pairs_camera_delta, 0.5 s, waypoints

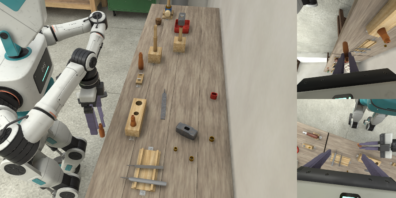R -194 67 982, 0 72 69, -3 -69 72, 128. L -214 118 1178, 28 96 -4, 93 -26 25, 16. Base. Camera 1813, 0 -72 -69

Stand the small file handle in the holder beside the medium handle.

L: position x=+0 y=+0 z=+0 grip=-6 | base forward=+20 left=+1 turn_left=+6.7
